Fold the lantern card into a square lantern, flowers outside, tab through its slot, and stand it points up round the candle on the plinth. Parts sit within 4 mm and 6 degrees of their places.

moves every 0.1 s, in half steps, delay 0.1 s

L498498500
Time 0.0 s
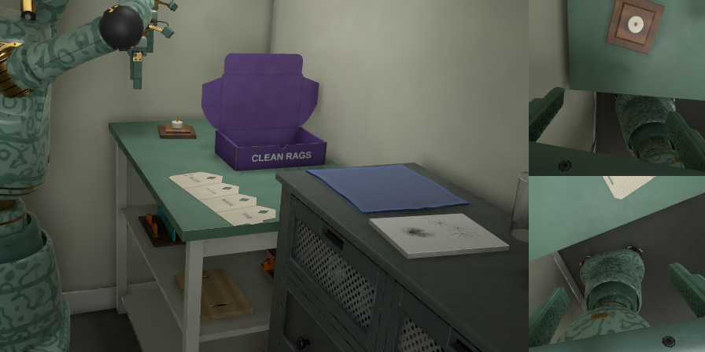C519 R418586668499600500527500404110e425541596 L407580779500600501526501404110e369511718

B500497501
R498498500 B500490504
B501480508
B502471511
B502462515
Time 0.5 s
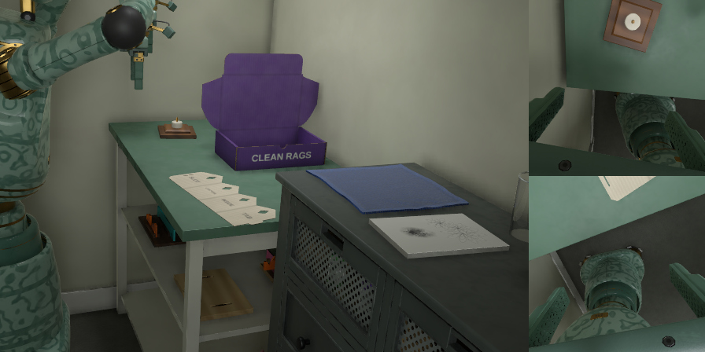C519 R421586663499600500529500404110e429541591 L407580773500600500528500404110e370511712

B502454518
B503448521
B503443522
L502500498 B503441523
B503440524
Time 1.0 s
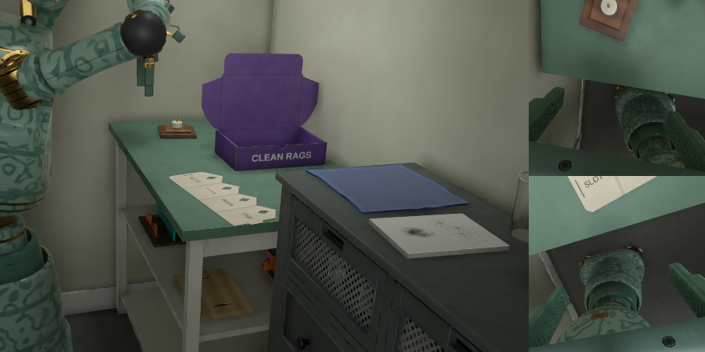C519 R430586644499600500536500407110e444541573 L408580753500600501536501407110e376511689

B504440524
B503442523
R500500500 B503446521
B503451519
B502458516
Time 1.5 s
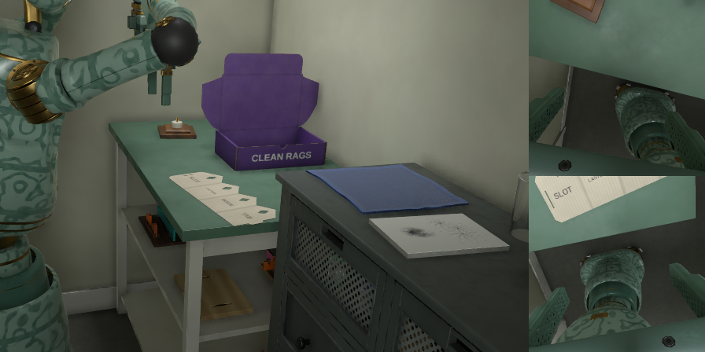C519 R442586625499600500544500410110e462541555 L411580732500600501543501410110e385511666

B501466513
B501475510
B501485506
B500494502
hold
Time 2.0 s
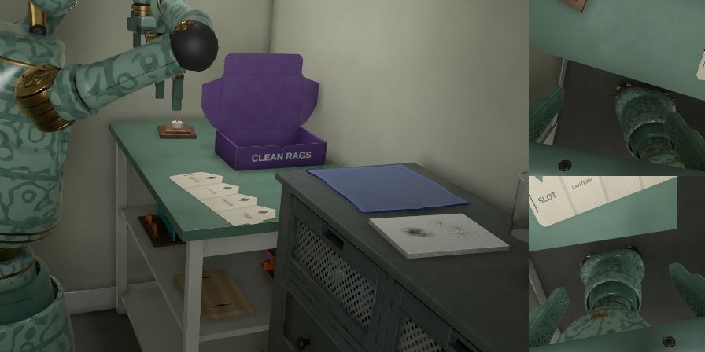C519 R448586618499600500547500412110e469541549 L413580723500600501546501411110e388511656

hold
hold
hold
hold
hold
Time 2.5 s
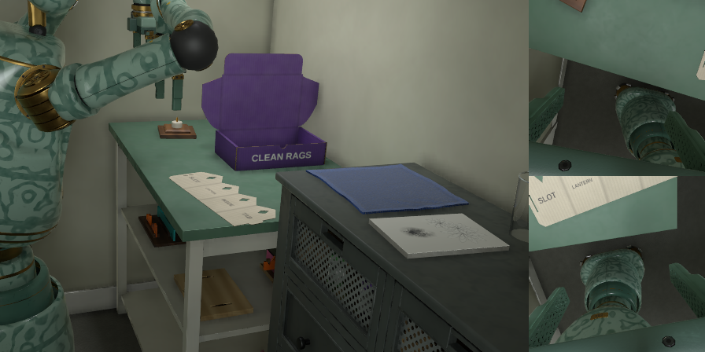C519 R447586618499600500547500412110e469541549 L413580724500600501546501411110e388511657

L503502512498498498500
L507508531495494493500e513508535
L515516556491490489500e529520559
L522522574487488485500e531528583
L529526587485484483500e527534603
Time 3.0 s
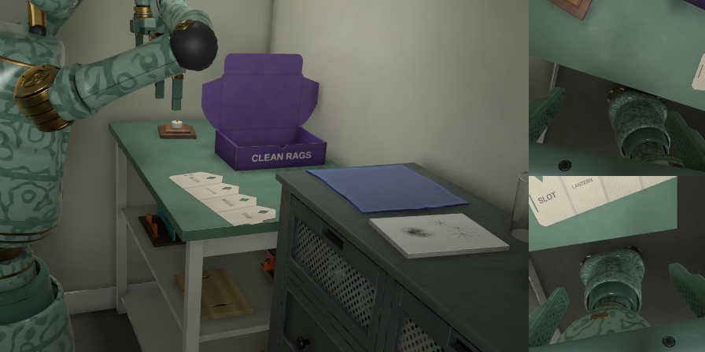C519 R447586618499600500547500412110e469541549 L416583735507600494552491415110e393515669

L530528593484482480500e522544610
L534528593482480476500e514552612
L536530591480478476500e494550616
L539530586480478474500
L537528580478478472500
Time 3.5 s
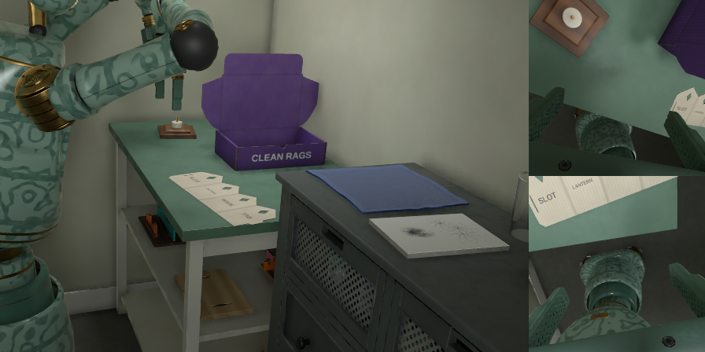C519 R447586618499600500547500412110e469541549 L425591759529594480562466429110e393527700

L540528570478476472500e476564592
L541526560478476472500e486572571
L540526546478476472500e487568561
L539524536478476472500e488560545
Re500500502 L540522526478474472500e493552532
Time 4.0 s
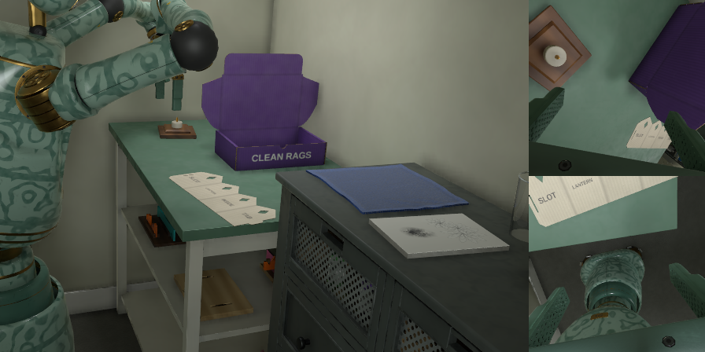C519 R447586618499600500547500412110e469541549 L435599774555578472563438452110e387545720

L539520515478476474500e500544518
L538520503476476474500e512538505
L539520491476476472500e519522492
L536518477478476472500e526506480
L535520469478476474500e530502475
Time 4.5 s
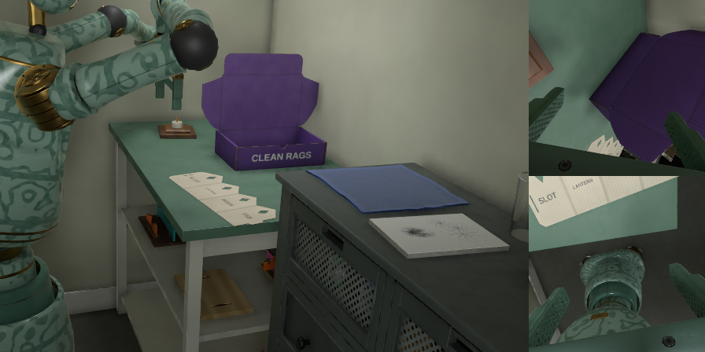C519 R447586618499600500547500412110e469541549 L445605774579555472552417480110e391553721

L536518461478478476500e531498471
L530516456480480478500e533498467
L519508464485486485500e529502472
L512506475491492491500
L505502486496496496500
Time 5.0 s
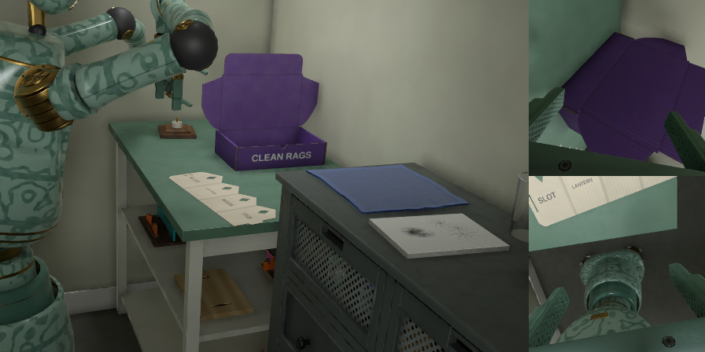C519 R447586618499600500547500412110e469541549 L453609765591537479538407501110e398553713

L501500494
hold
hold
hold
L498500502e517522489
Le532542477
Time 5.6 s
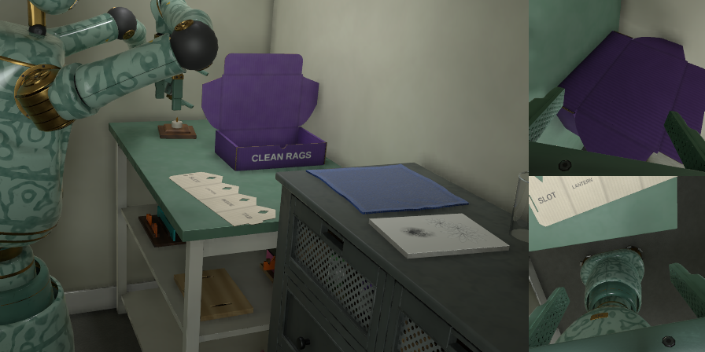C519 R447586618499600500547500412110e469541549 L453609764591536479537407501110e400554712

Le534552475
L500498500498500498500e526550478
L498498500e524558478
Le520558482
Le516556483
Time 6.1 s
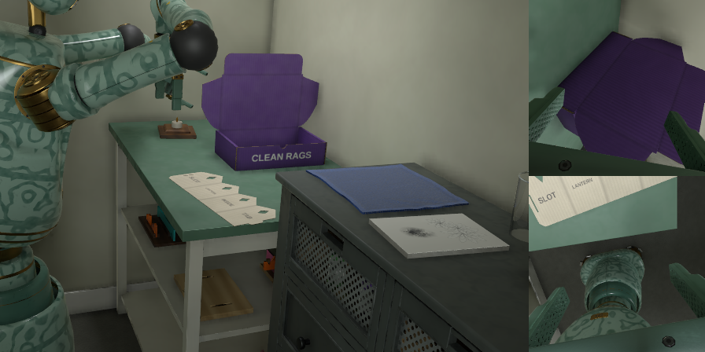C519 R447586618499600500547500412110e469541549 L453609765591536479537407502110e407569707

L498498500e509558487
Le505560488
Le501560490
Le497566492
L500498502e490568495
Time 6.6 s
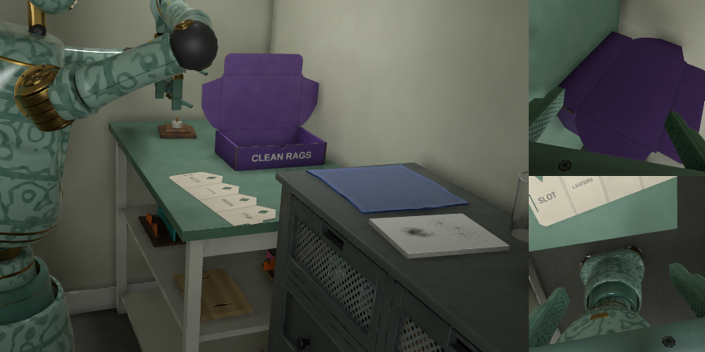C519 R447586618499600500547500412110e469541549 L453609764591536479537407502110e409585704

L498498502e486568499
L496498502500498498500e480568502
Le471572506
L498496502e459576512
L498496502500500498500e448576520
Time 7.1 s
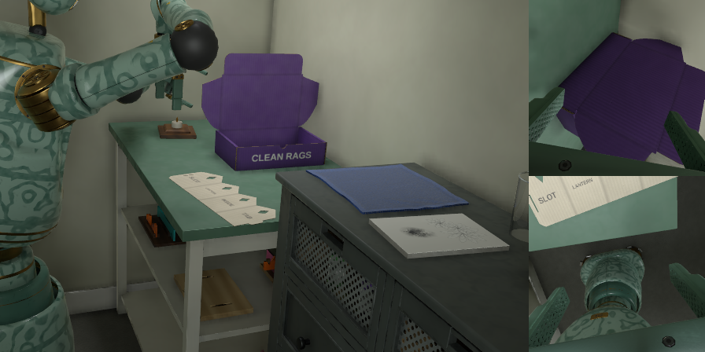C519 R447586618499600500547500412110e469541549 L453609764591536480538407502110e402604705

L498498500e454556518
Le475526510
hold
hold
hold
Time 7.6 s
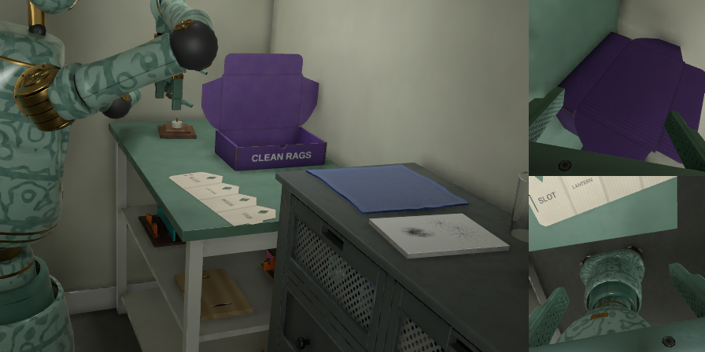C519 R447586618499600500547500412110e469541549 L453609764591536479537407502110e396611707

R508512503 L486496497504504498497
R518528504500498500500 L471494489512506495489
R534548507500496500500 L456494474521510494500e478540494
R547566510500496500500 L450496455528516496492e452564498
R555576513500494498500 L453504436534518505500e426578500
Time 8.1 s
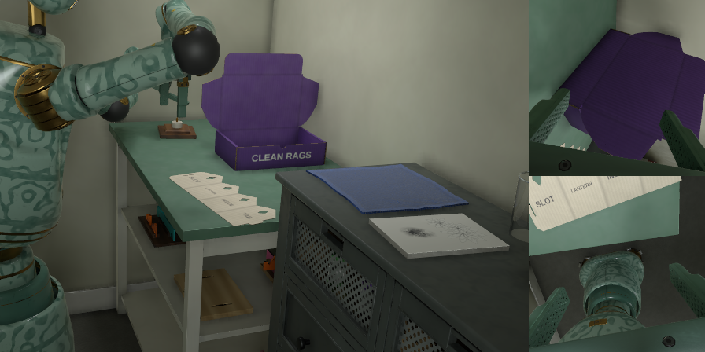C519 R453594620499600500548500413110e472547549 L446608760591536478534407489091e391619706

R553576515500494498500 L463512418535520513494e412578498
R547570512500496498500 L476520408532520519500e409564502
R545564510500496498500 L490526403530518525495e415546509
R539554509502496498500 L503530402526516528500e435528508
R533548509502496500500 L506532404524516528496e448512516
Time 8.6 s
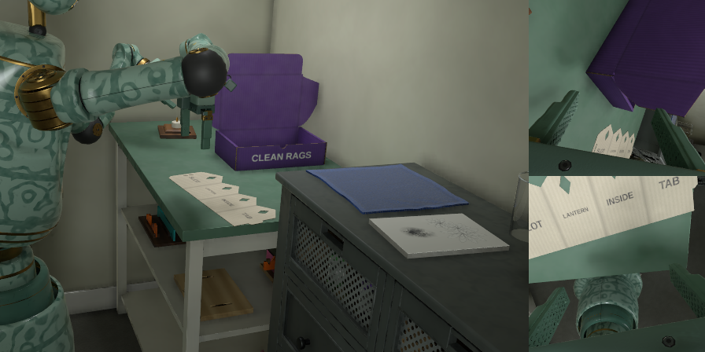C519 R467614623500600499552500415110e475556551 L440613738579557479545422457080e370634706

R530542507 L510532407521514530500e466500519
R528538506500498498500 L514534409519512532496e486492519
R526536506500498498500 L518532409517514532500e495478530
R524536506500496500500 L518530411517514532497e505466539
R524532506 L518532413517512532500
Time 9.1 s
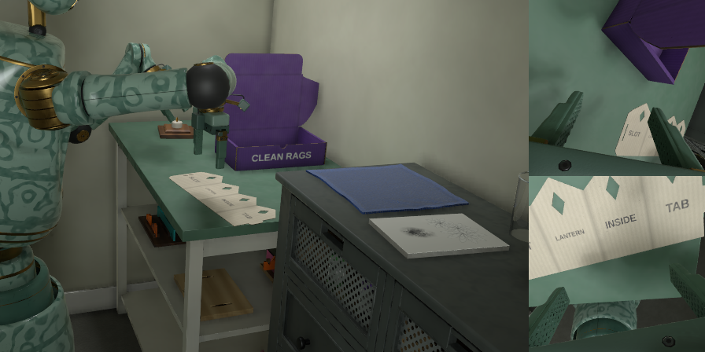C519 R474625625499600500554500416110e476562553 L444622714557581484558447438069e366630713

R522530504500498498500 L520532413515512533497e535450535
R522528504 L522530414513514533500
R520528506500498500500 L522530414513514533497
R518528504 L524530412513514533500e574438500
R518526504502498498500 L525528416513512533500e579436491
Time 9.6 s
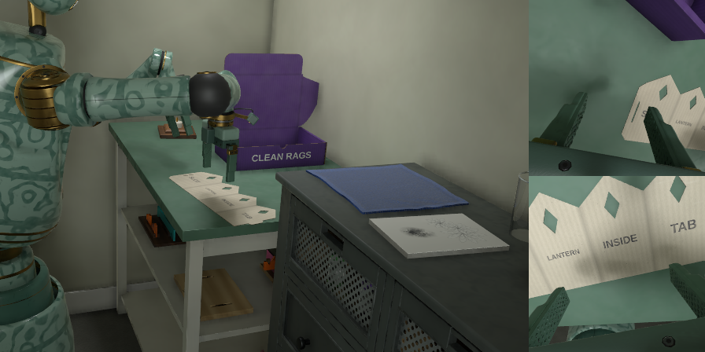C519 R480633627499600499556500417110e477567556 L450631691527596491562476425063e380616717

R516524503 L523526420511512531500e580442475
R516522503500498500500 L523524426510512529497e575446466
R512514503 L517518443508510521500
R506508501 L511512463505506514500
R502502500 L504504482
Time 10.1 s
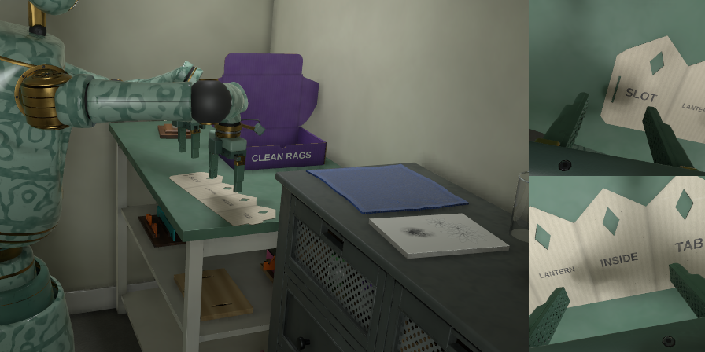C519 R485639628500600500557500418110e477570557 L456638673502600500558499418060e398604710

R500500500 L501500494
hold
hold
hold
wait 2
R498498500 L498496498
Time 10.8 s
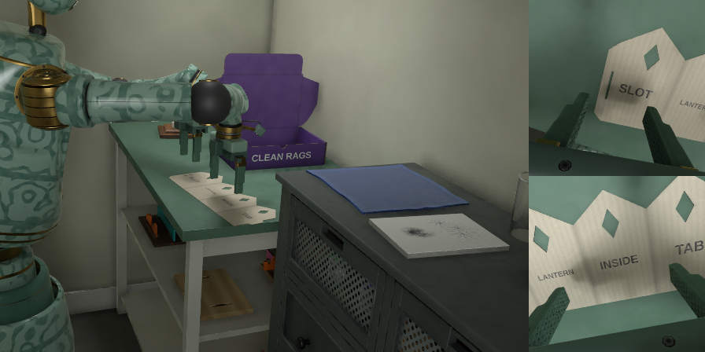C519 R485639628500600500557500418110e477570557 L456638672500600500557500418060e398604710

hold
hold
hold
R500508500 L500510500
R500520500 L502524500498502500500
R500536500500502500500 L504542500496504498500
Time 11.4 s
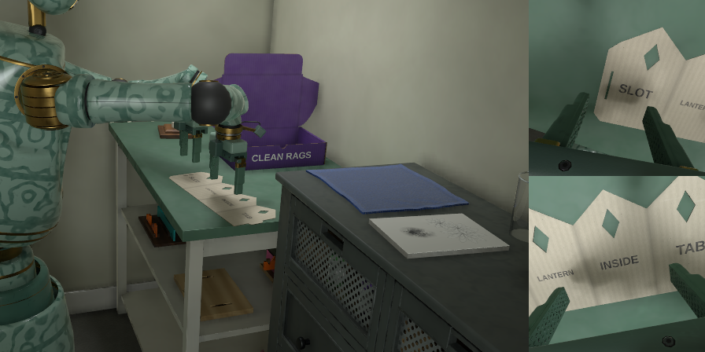C519 R485641628500600500557500418110e477571557 L457641671500600499557499418060e398606709

R502546502 L504554502496504496500
R502542502500502500500 L502552500498504498500e482550480
R500532502 L500542500498502498500
R498520500 L500526500
R498510500 L500512500
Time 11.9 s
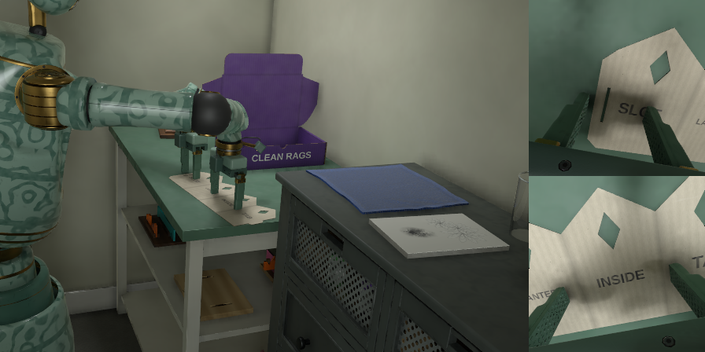C519 R485651629500600500556500417110e477577559 L457652672502600497555496416060e394616705

L500508498
hold
hold
L503504492
L507500489
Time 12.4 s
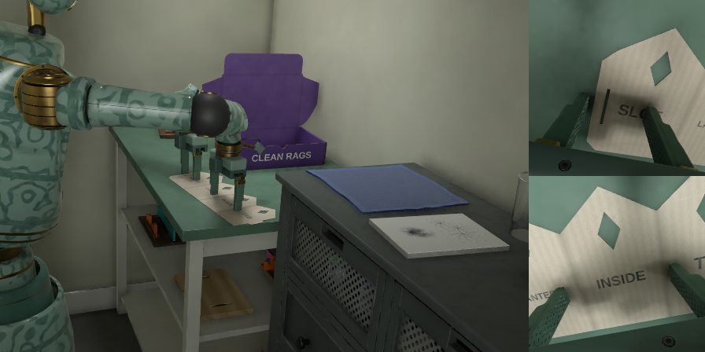C519 R485651629500600500556500417110e477577559 L457652672502600498555498416062e394616704

L507494489
L502490496
L496490504
L493496509
L495504508
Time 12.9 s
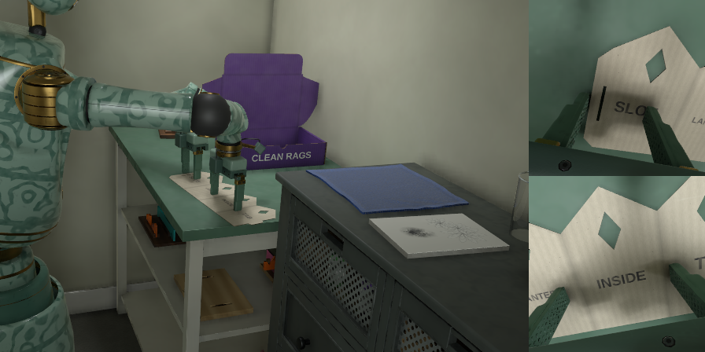C519 R485651629500600500556500417110e477577559 L457651671502600497555496416060e394615705

L500506500
L505504494
L505500490
L503490492
L502478496
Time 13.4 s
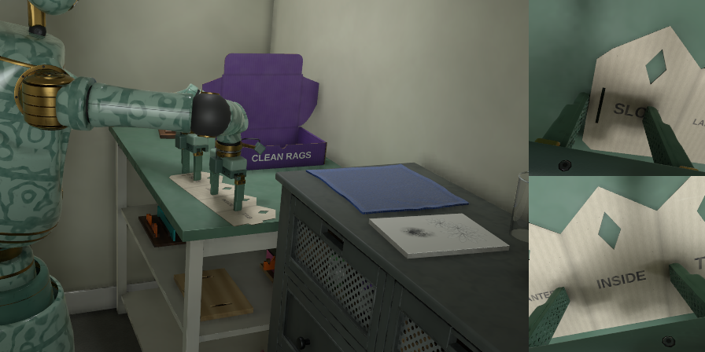C519 R485651629500600500556500417110e477577559 L458651670502600497555496416061e395615704

L503470494500502500500
L505462490e516476499
L507456487502500502500e522470496
L510454481
L514456479
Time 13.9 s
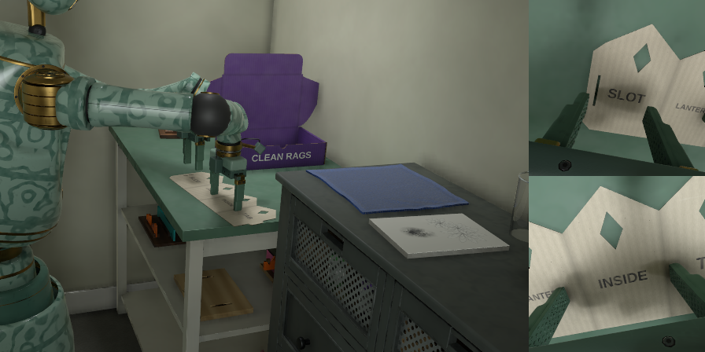C519 R485651629500600500556500417110e477577559 L460641668501600498554498416060e400608705

L516456475502500500500
L517460471
L519464468
L519470468500500502500
L519478470502500502500
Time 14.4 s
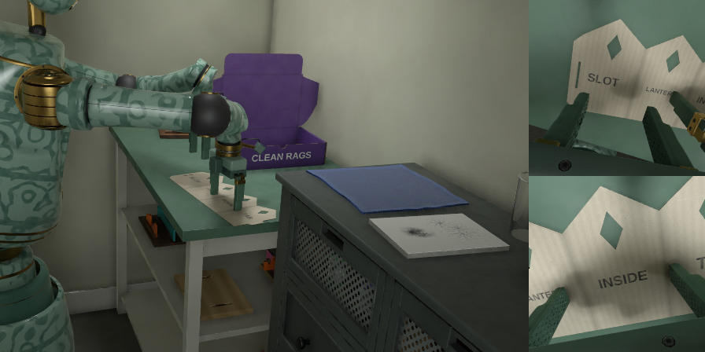C519 R485651629500600500556500417110e477577559 L465631660500600499555499416060e408598700

L516484473e519488470
L512488479500500500460
L507494489500500500460
L502498498500500500460
L500500502500500500485
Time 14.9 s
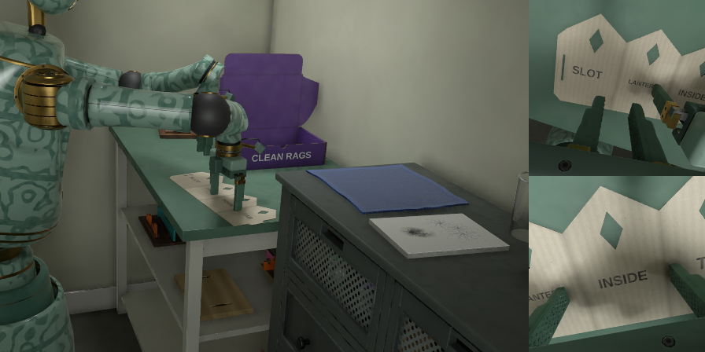C519 R485651629500600500556500417110e477577559 L468629656499600500555500416019e411595695

hold
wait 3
L495508508500500498505
L491520515500500498517
L484534525
L479544532498500500512
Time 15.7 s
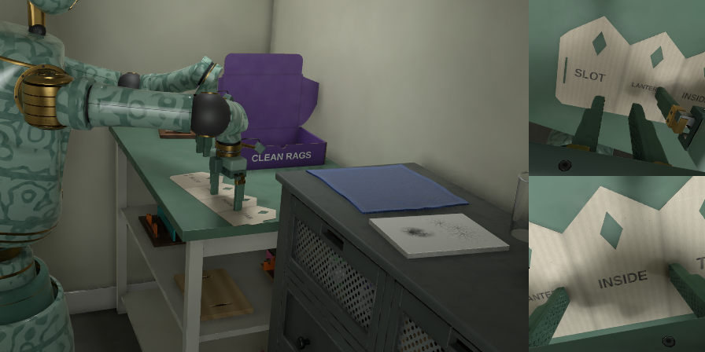C519 R485651629500600500556500417110e477577559 L466632658500600500554500416029e408599698

L479548536496500500500
L479550538498500498512e462552523
L477552538498500498500e460552519
L479550536498498498507e460548517
L483544531e467538511
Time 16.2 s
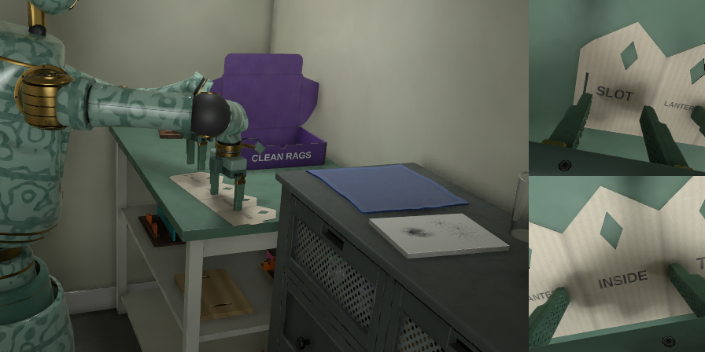C519 R485651629500600500556500417110e477577559 L460646668502600497554497416060e398612704

L486536521e476530504
L493524509e484518499
L498514504
L500506500500500500500
hold
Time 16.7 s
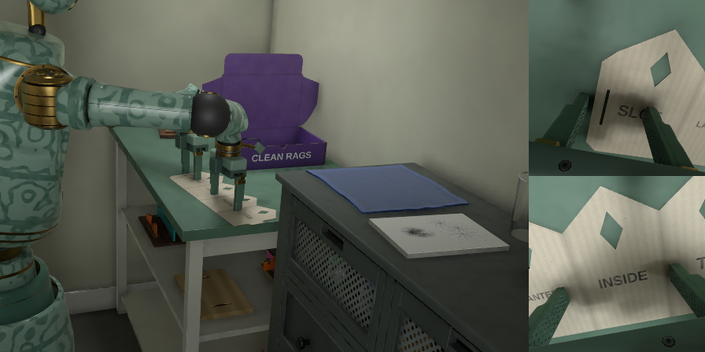C519 R485651629500600500556500417110e477577559 L458652671502600497555496416060e394616704

hold
L503502494
L507500489
L507494489
L502490496
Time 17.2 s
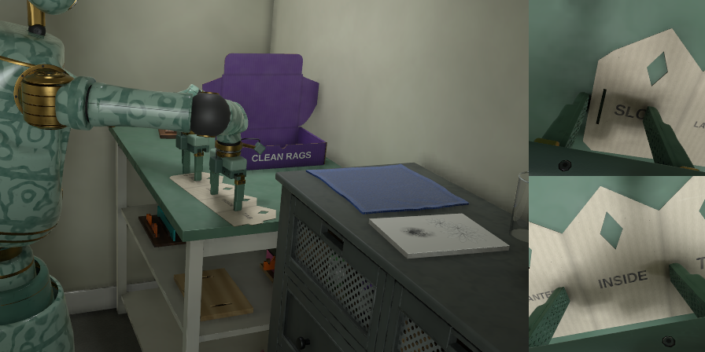C519 R485651629500600500556500417110e477577559 L459652670502600498555497417061e395616703

L496492504
L493498509
L495504508498500500500
L500506502
L505504494
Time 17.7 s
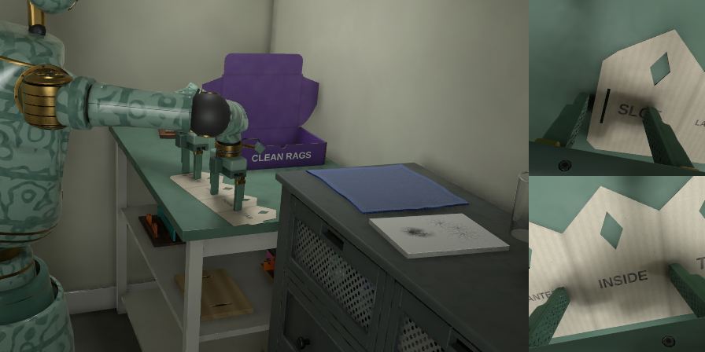C519 R485651629500600500556500417110e477577559 L458652671502600496555496416060e394616704

L505500490
L505490492
L503480494
L503470494
L503462492502500500500
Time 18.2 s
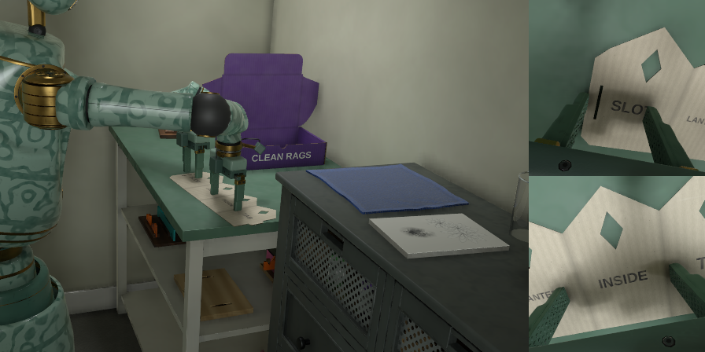C519 R485651629500600500556500417110e477577559 L459648670502600497555496416060e396613704

L505458488
L510454483502500502500e527466494
L514454479
L516458475
L517462471502500502500
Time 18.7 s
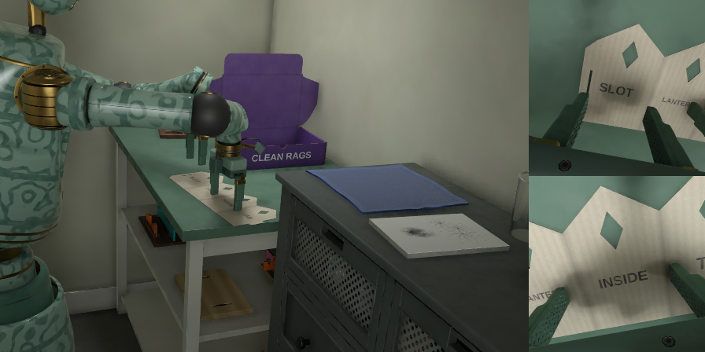C519 R485651629500600500556500417110e477577559 L462637665501600498555498417060e403604703

L519464468
L519470468
L519478470502500500500
L516484473
L512488477500502500460e514494475
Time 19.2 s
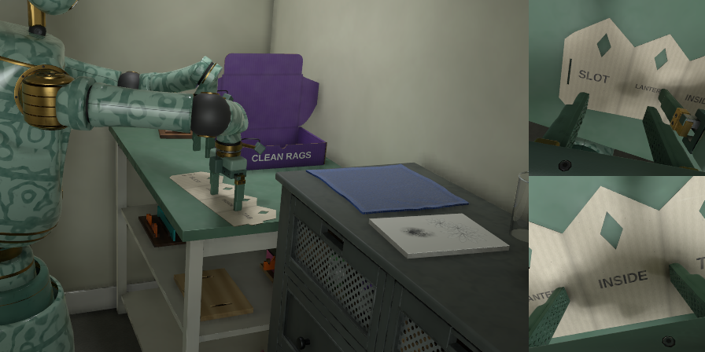C519 R485651629500600500556500417110e477577559 L467630657500600500555500417060e410595696

L507492489500500500460
L502498498500500500460
hold
hold
hold
hold
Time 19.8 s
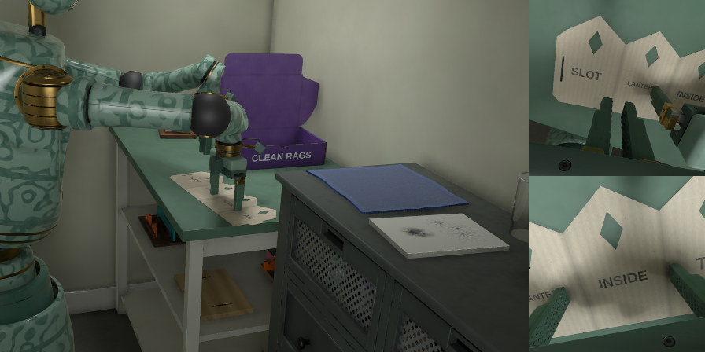C519 R485651629500600500556500417110e477577559 L468629656500600500555500416012e411595694

L495510508500500500505
L489520515500500500517
L484532525498500498500
L481544532498500498512
L479548536
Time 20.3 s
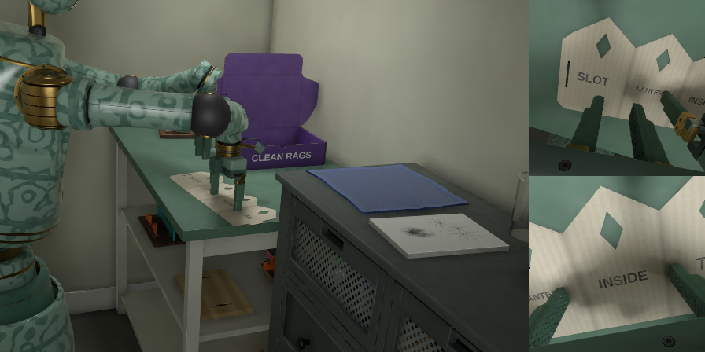C519 R485651629500600500556500417110e477577559 L465636661501600499555499416041e407601699

L477548536498500500512e462550521
L477550536496500498500
L477550534498500498507
R498506498 L481544530
R498508498 L486538523500500500500
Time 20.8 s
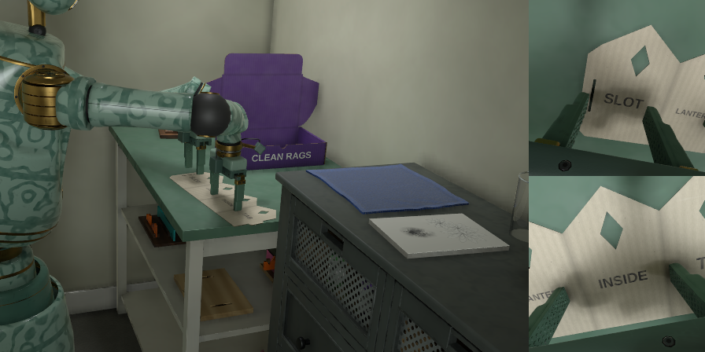C519 R485651629500600500556500417110e477577559 L459649670502600497554497416060e397614704

L493526511
L498514504
hold
L500504500
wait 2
L503502494
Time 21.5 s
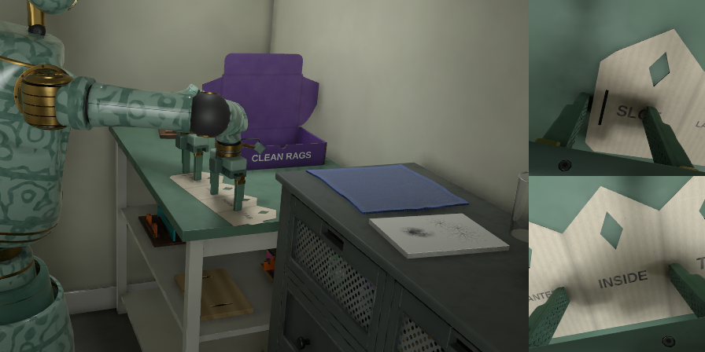C519 R485651629500600501556500417110e477577559 L458652671502600498554497416060e395616704

L507500489
L507496491
L502490496
R498508500 L498492502
L495496508e492508503
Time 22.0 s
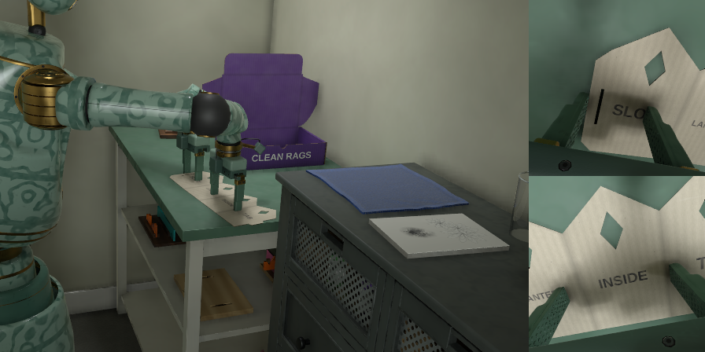C519 R485651629500600500556500417110e477577559 L459651670502600497554497416060e396615704

L495502508498500500500e492512501
L498508502e494508499
hold
hold
hold
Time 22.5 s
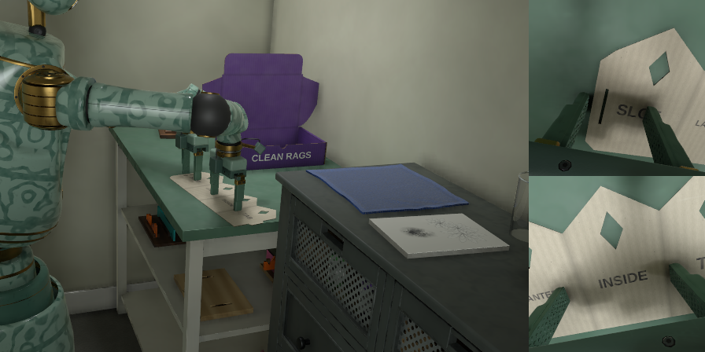C519 R485651629500600500556500417110e477577559 L458652671502600497554496416060e395616704

hold
hold
L502502502
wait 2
L504502496
L507502495
L505502494
L502500496
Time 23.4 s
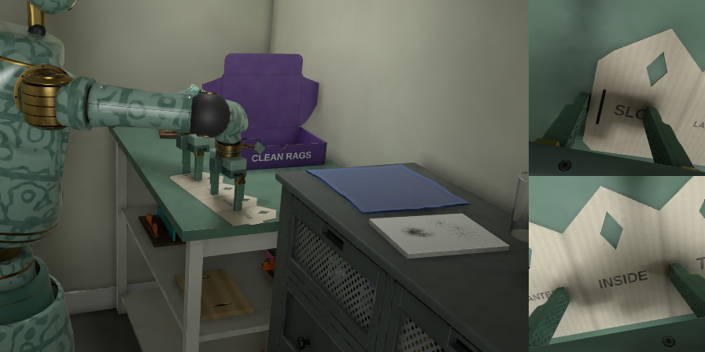C519 R485651629500600500556500417110e477577559 L459652670501600497555497416061e395616703

L502496496
L500494498
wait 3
L500500500
hold
L500500502
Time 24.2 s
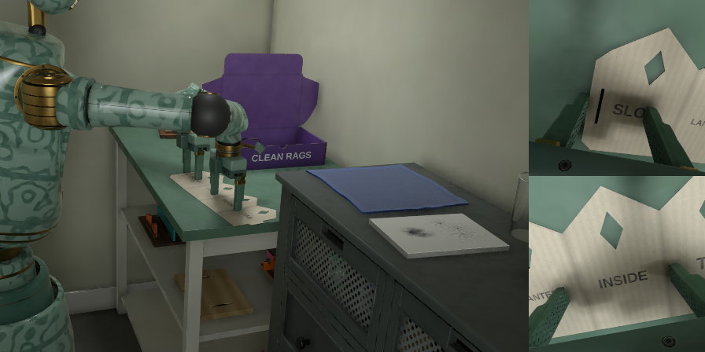C519 R485651629500600500556500417110e477577559 L459652670502600497554496416060e395616703

L498500504
L498500504
L498502504
L500504502
L500506502
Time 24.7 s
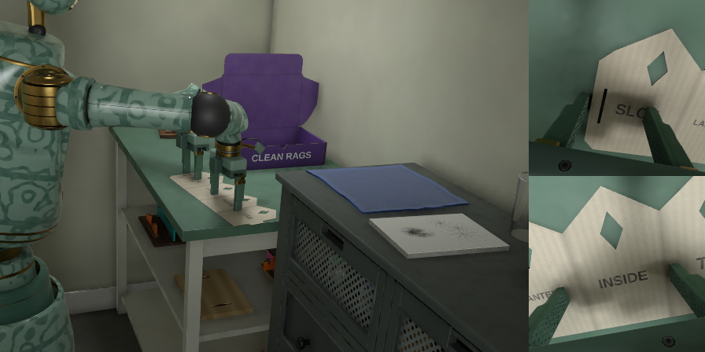C519 R485651629500600500556500417110e477577559 L458652671502600496554496416060e395616704

hold
hold
L502502498
L503502494
hold
L502500496
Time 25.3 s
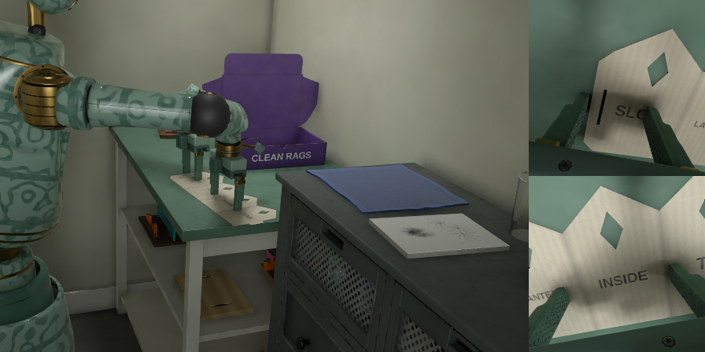C519 R485651629500600500556500417110e477577559 L459652671502600497555497416061e395616703

L502494498
L502486498
L500478498
L500470496502500500500
L505464494
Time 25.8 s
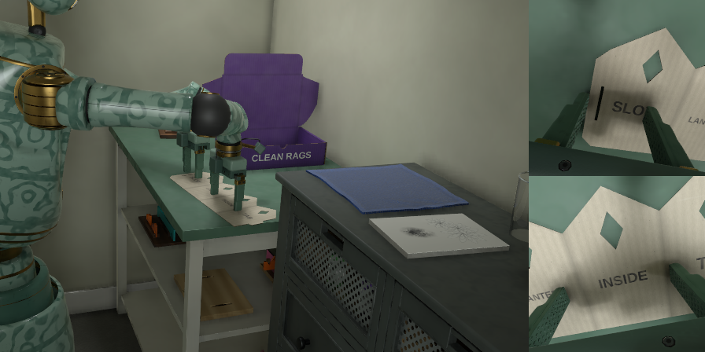C519 R485651629500600500556500417110e477577559 L459649670502600497554496416060e397613705

L507464491
L507462487500500502500e520472496
L510462483502500502500e523470492
L514462479e525468488
L516464475e525466484
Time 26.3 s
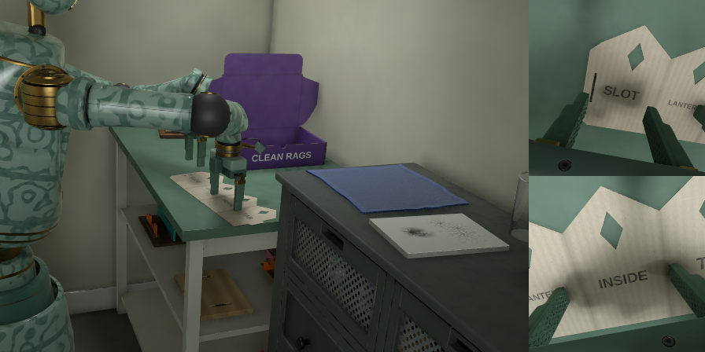C519 R485651629500600500556500417110e477577559 L461639667501600499555498416060e403604704

L517466471500500502500e528468478
L519470470502500502500
L521476468
L521480468500500500460
L514486473500500500460
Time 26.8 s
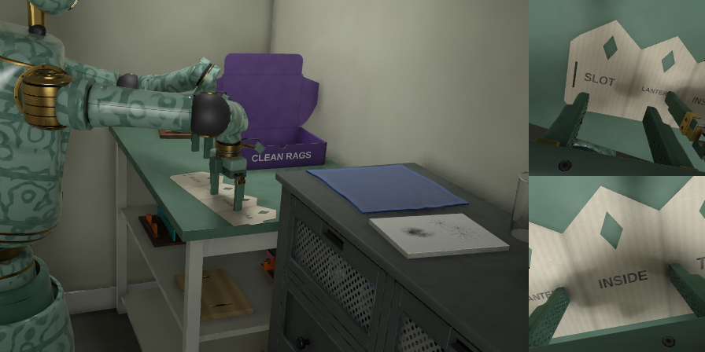C519 R485651629500600500556500417110e477577559 L467631659500600500555500416060e410596697

L510492483500500500460
L507496493500500500485
L502500498
hold
L500500500
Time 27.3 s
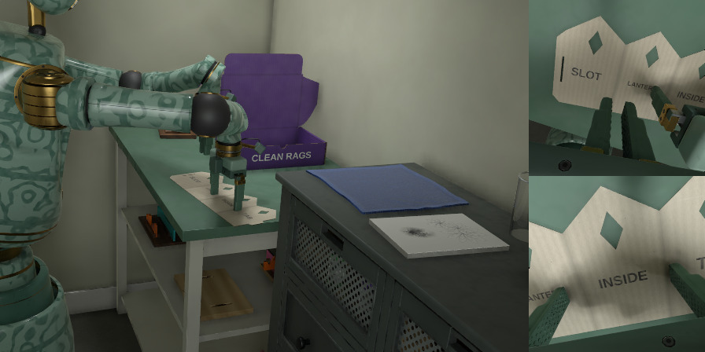C519 R485651629500600500556500417110e477577559 L468629656499600500555500416013e411595694

hold
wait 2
R496508498 L492502499500500498503
R490506495 L480506500498498498510
R477506490500496500500 L460514502496496498500
R463506485498494500500 L442518503494494497510e466530543
